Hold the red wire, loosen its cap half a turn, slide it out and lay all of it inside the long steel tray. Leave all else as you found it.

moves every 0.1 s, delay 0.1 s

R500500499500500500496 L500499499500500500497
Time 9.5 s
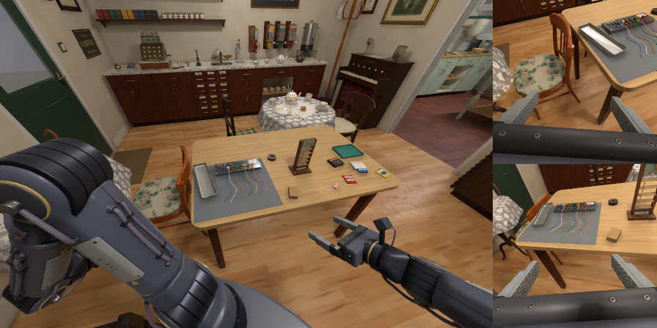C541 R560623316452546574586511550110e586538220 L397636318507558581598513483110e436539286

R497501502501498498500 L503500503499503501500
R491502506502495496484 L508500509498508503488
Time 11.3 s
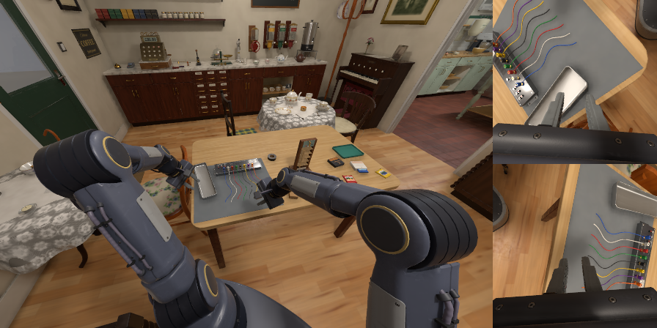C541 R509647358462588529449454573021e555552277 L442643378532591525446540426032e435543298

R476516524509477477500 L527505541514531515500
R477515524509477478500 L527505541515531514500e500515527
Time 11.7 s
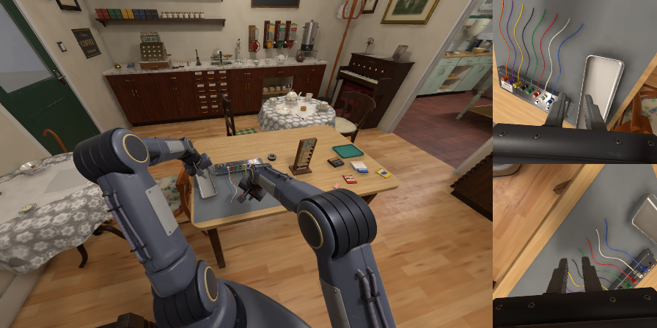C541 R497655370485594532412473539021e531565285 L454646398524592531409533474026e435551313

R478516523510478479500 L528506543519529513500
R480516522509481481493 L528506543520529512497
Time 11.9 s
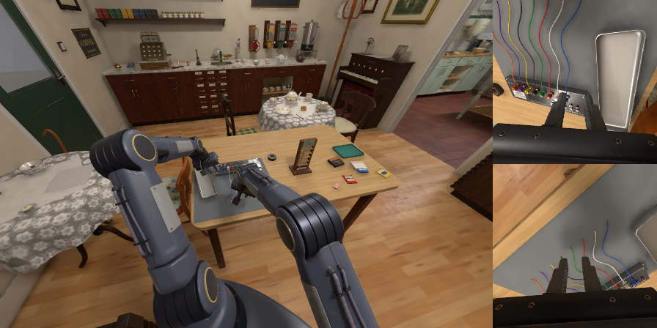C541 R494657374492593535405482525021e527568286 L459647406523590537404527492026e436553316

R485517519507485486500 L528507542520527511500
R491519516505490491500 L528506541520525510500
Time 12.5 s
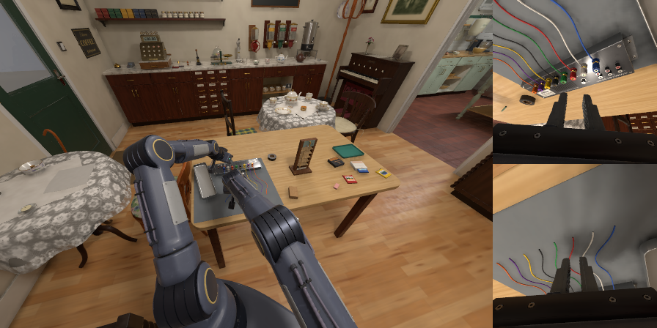C541 R488668383502590544400500505014e516585290 L474651428528579555410501545023e437565330

hold
hold
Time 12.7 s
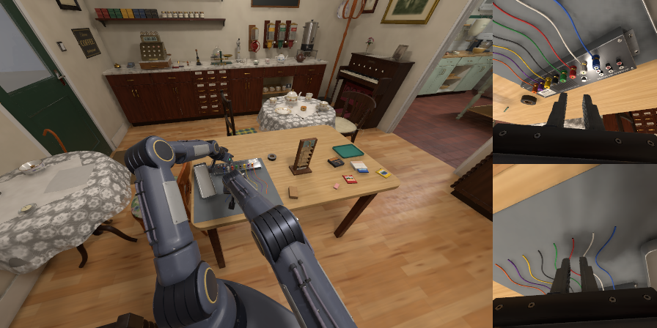C541 R488668383502590544400500505014e516585291 L474651429529578556411500546023e437566331

R500499499
hold
hold
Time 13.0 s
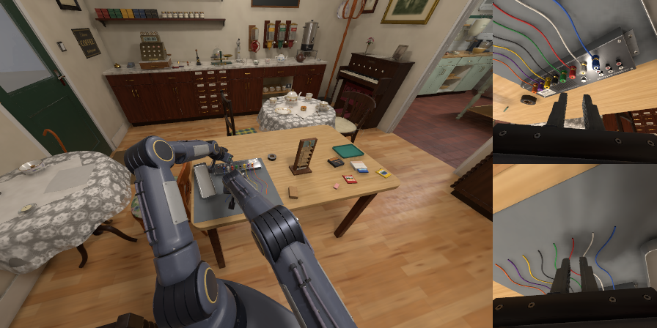C541 R488668383502590544400500505014e516585291 L474652429529578556411500546023e437566331

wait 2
L501498498
R501498498 L501497498
hold
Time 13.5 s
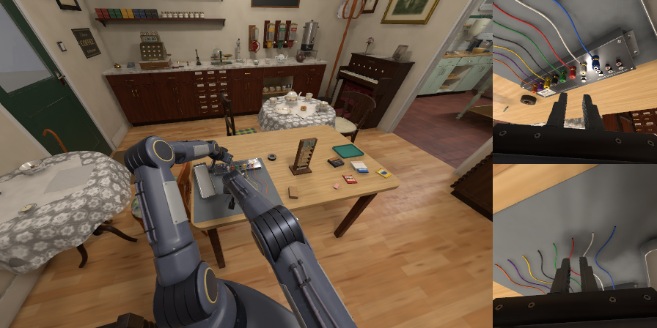C541 R488668383502590544400500505014e516585291 L474652429529578556411500546023e437566331

L500498498
hold
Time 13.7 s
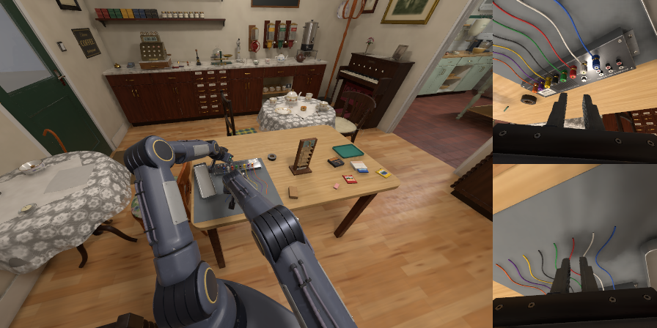C541 R488668383502590544400500505014e516585291 L474651429529578556411500546023e437566331

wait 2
R501501498
R501503498
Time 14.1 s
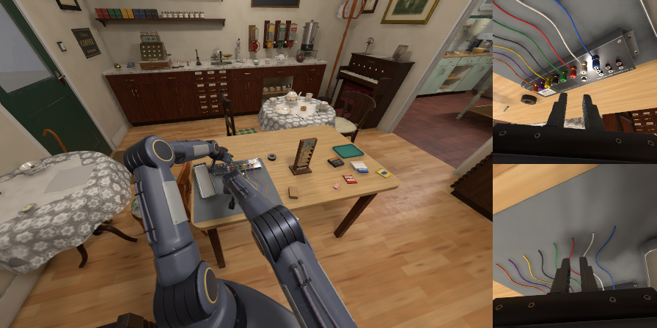C541 R488668383502590544400500505014e516585291 L474651429529578556411500546023e437566331

R500505498500499500500
R500505498
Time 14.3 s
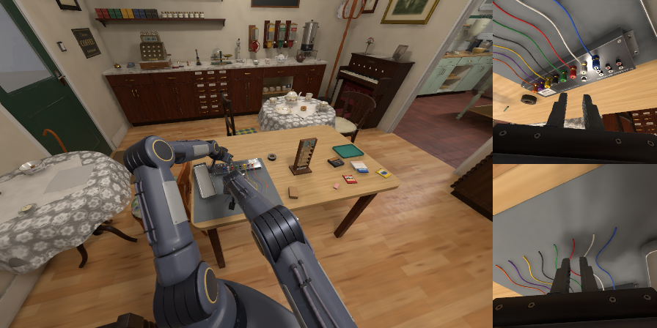C541 R488669383502590544400500505014e516585291 L474651429529578556411500546023e437566331

R501505498
R501505498
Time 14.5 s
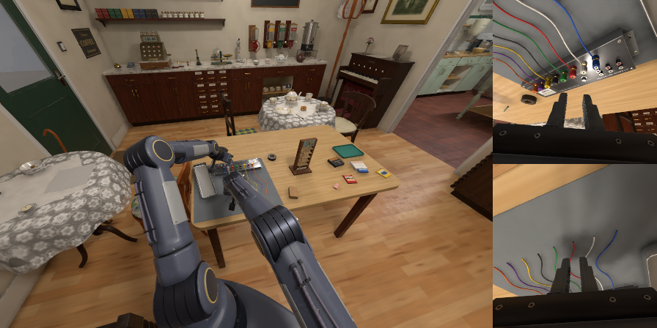C541 R488670383502590544400500504014e516586291 L474651429529578556411500546023e437566331

R500504498
R500504498
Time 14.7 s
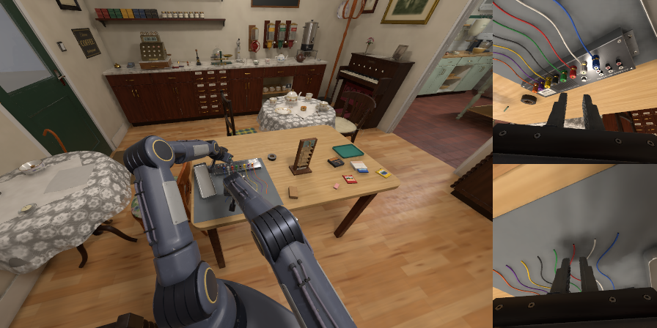C541 R488671383502590544400500504014e516586291 L474651429529578556411500546023e437566331

R500503499
R501503499
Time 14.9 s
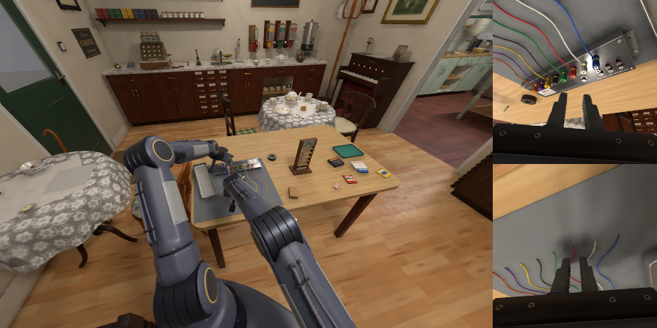C541 R488673382502590544400500504014e515587291 L474651429529578556411500546023e437566331

R501503499
R501504499
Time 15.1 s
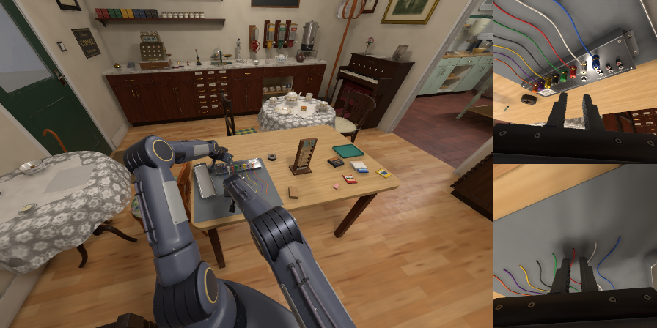C541 R488673383502590544400500504014e515587291 L474651429529578556411500546023e437566331

R500504499
R500503499
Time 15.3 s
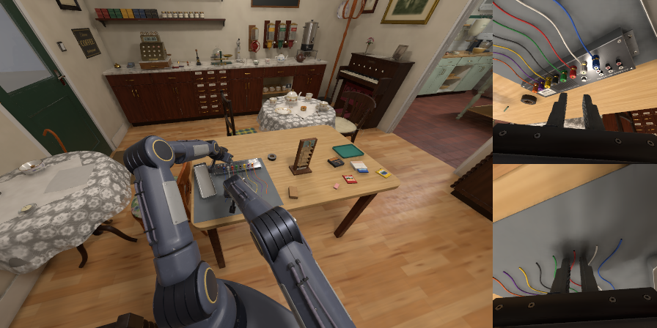C541 R488674383502590544400500504014e515588291 L474651429529578556411500546023e437566331

R500499499
hold
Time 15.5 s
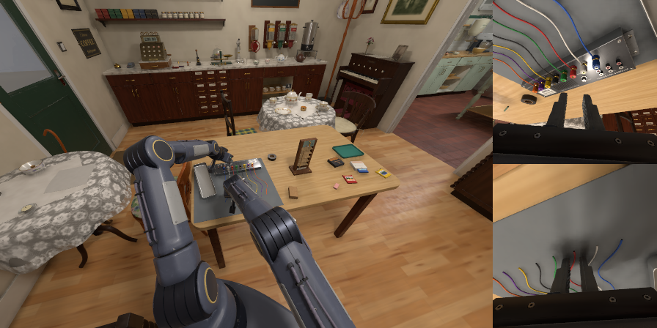C541 R488674383502590544400500504014e515588292 L474651429529578556411500546023e437566331

hold
hold
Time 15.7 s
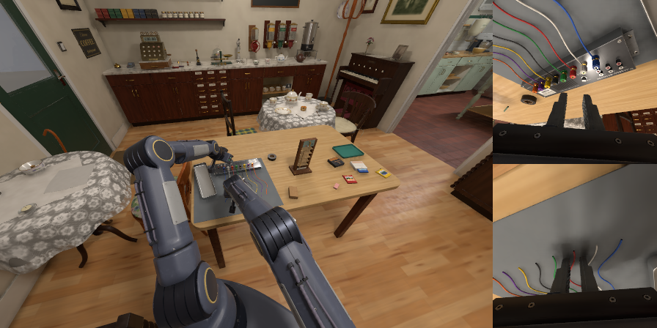C541 R488674383502590544400500504014e515588292 L474651429529578556411500546023e437566331

hold
hold
R500499498500500500497
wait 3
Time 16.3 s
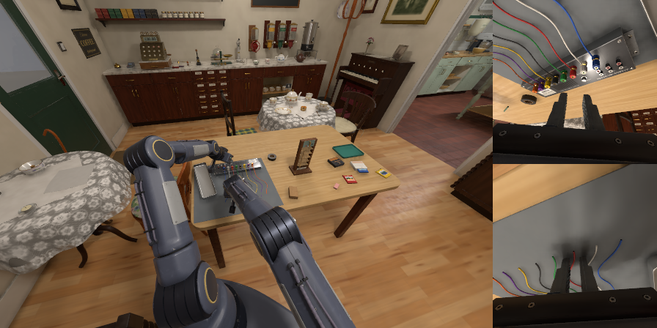C541 R488674382502590544400500504014e515588291 L474651429529578556411500546023e437566331

R501499499500500500497
hold
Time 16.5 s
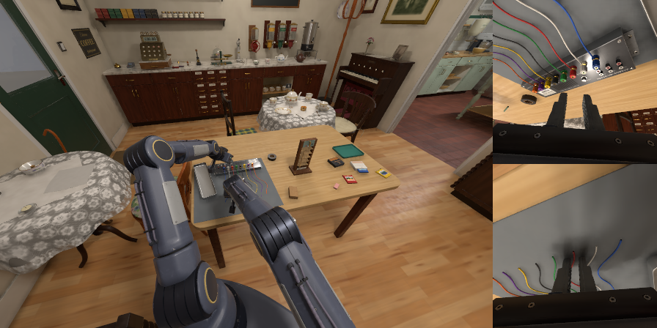C541 R488674382502590544400500504005e515588291 L474651429529578556411500546023e437566331

R501499499500500500497
hold
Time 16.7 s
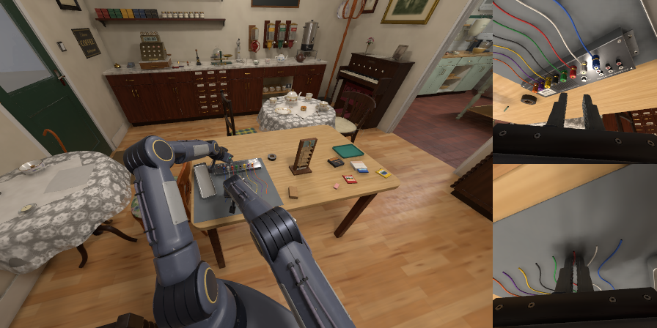C541 R488674383502590544400500504005e515588292 L474651429529578556411500546023e437566331

L501499499500501500500
R500497499 L501500500500504500500
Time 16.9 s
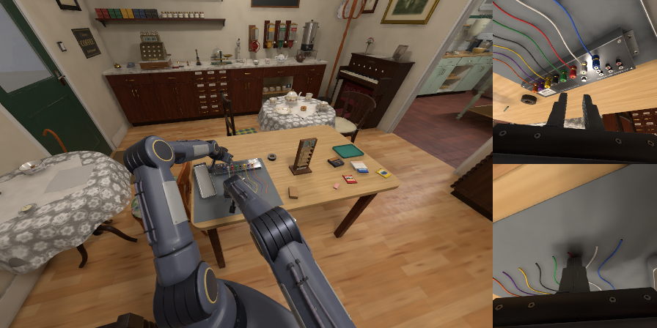C541 R488674383502590544400500504000e515588292 L474651429529578556411500546023e437566331

R500495499 L502502500500508500500
R501493499500499500500 L504505501500512500500
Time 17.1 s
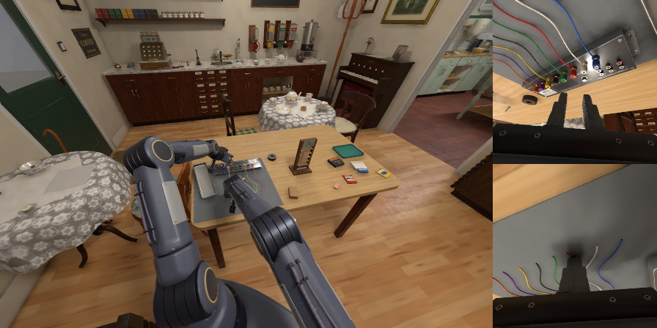C541 R488674383502590544400500504000e515588291 L474651429531578555413500549023e435568331

R503493499501497500500 L505506502500516500497
R506493501501495501500 L505506503501518500500
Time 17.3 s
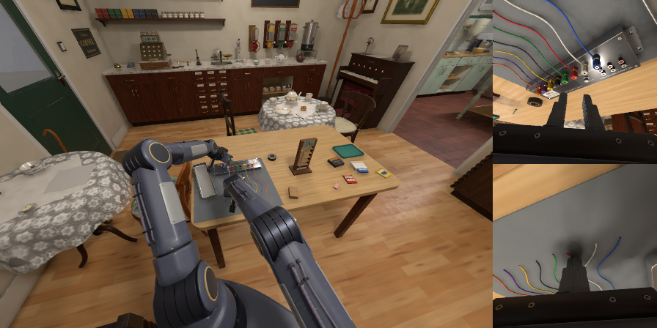C541 R488673383502590544400500503000e516587291 L475652429534578552416500555023e433570332

R508493502502494501500 L505506502501519500500
R511494502502492500500 L505506502500519500500
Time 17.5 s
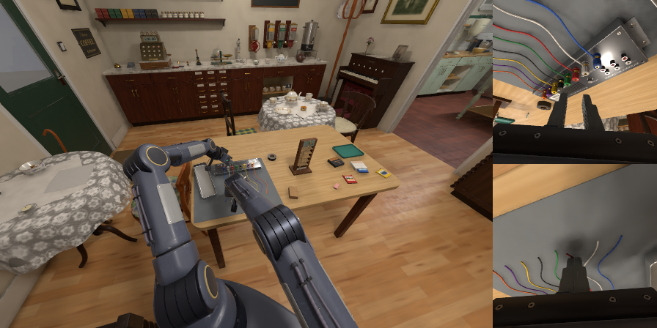C541 R489671383499590544400500499000e519584292 L476654430543578546427500568020e428579335

R512495503503490500500 L505507502500519500500
R513496504503490500500 L505507502500518500500
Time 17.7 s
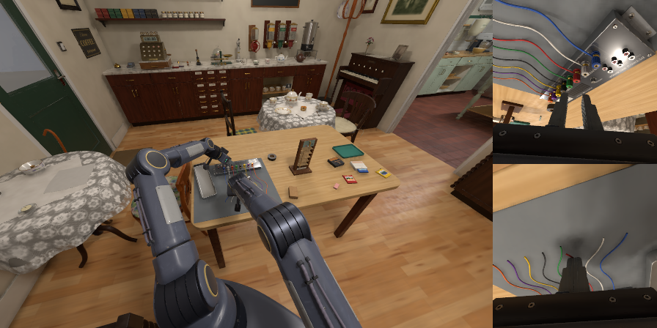C541 R492670384496589546400500492000e522582292 L477656431549578539438500578020e427585338

R511496503502490501500 L504507501500518500500
R510496502502491500500 L504506501501518499500
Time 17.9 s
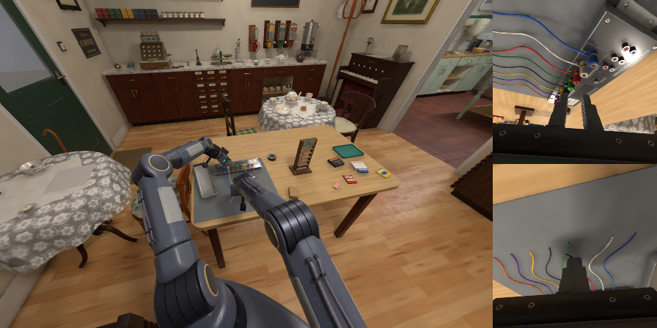C541 R494670385493588547401500485000e526580293 L478658432553578532448500586020e428590340

R509497502502493500500 L503505501501515499500
R505498501501495500500 L502503500500510500500
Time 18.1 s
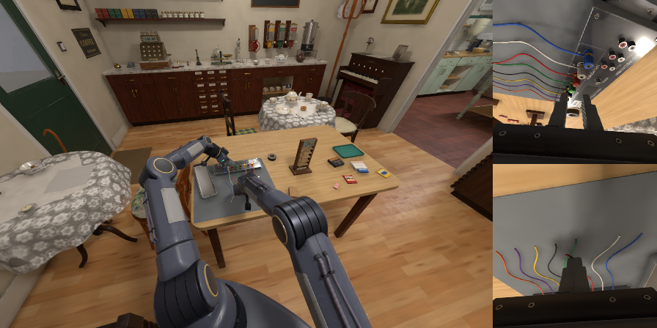C541 R496669386490587548402500478000e529579294 L478659432558577525460500592020e429596343

R504498500 L502501499500506500500
R502498499501499500500 L502500499500503500500
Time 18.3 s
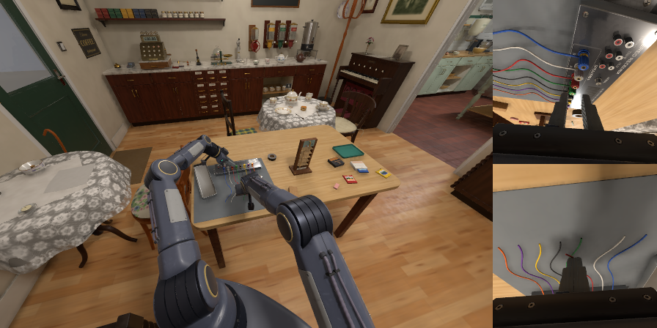C541 R497669386488587548403500475000e530579294 L479660432559578521466500594020e431598344

L500499499
hold
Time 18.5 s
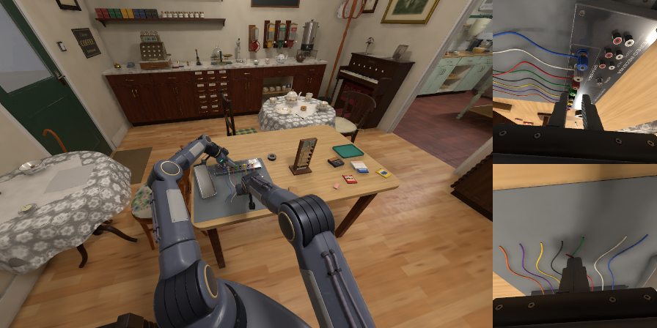C541 R497669386488587549403500475000e530579294 L479660432560577520468500595020e431598344

hold
L501499498500502500500
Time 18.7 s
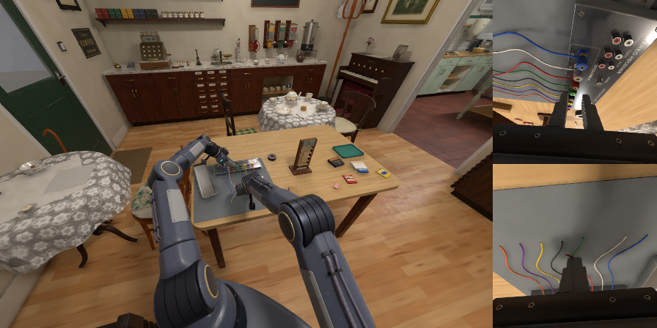C541 R497669386488587549403500475000e530579294 L479660432560578520468500595020e431598344

L501500498500504500500
L501502498500505500500
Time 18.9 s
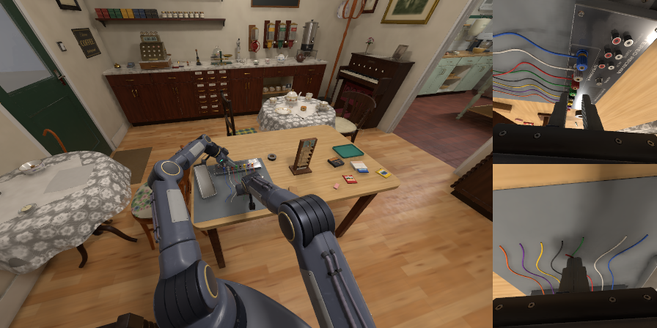C541 R497669386488587549403500475000e530579294 L479660432560578520469500595020e431598344

L501504498500505501500
L501505499500504501500
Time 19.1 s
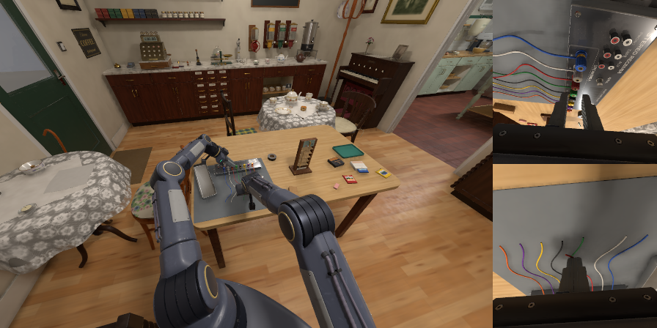C541 R497669386488587549403500475000e530579294 L479661432561578517472500596020e432600345

L501505499500503500500
L500504498
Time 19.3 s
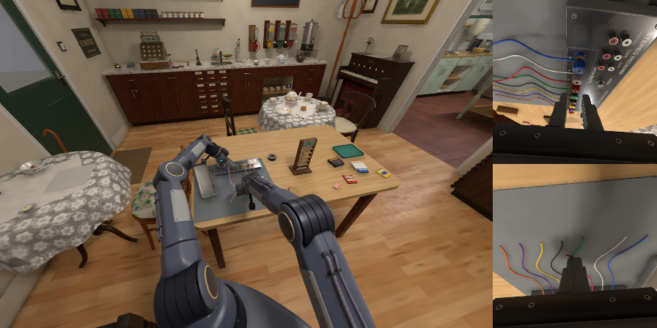C541 R497669386488587549403500475000e530579294 L479663432561578515476500597020e434603347

hold
L500500499
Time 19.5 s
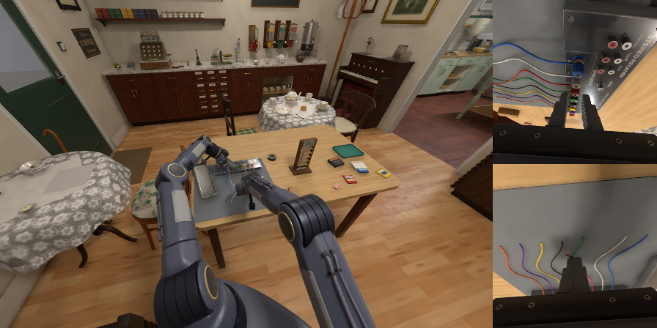C541 R497669386488587549403500475000e530579294 L479664432561578514477500597020e434603347

hold
L501499499501500500480
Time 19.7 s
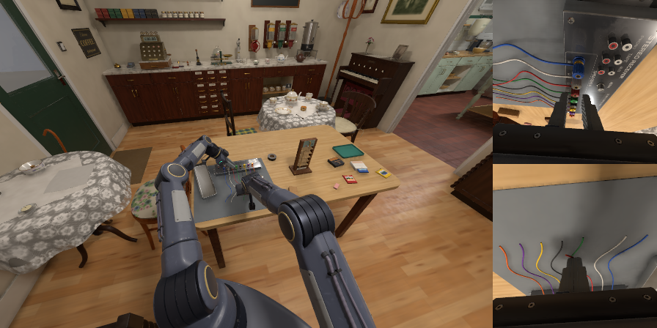C541 R497669386488587549403500475000e530579294 L479664432561578514477500597020e434603347

hold
hold
